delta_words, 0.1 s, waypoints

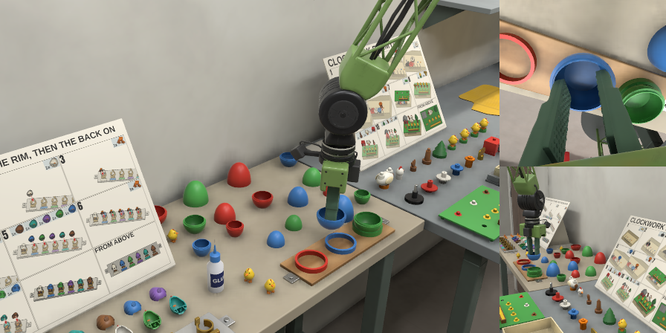R 173 633 988, -1 100 0, 22 0 97, 27. Base. Camera 699, 1 47 88, 100 -1 0

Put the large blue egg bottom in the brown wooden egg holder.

R right 16 down 4 near 14 tipaway 0 open 2 B500500500
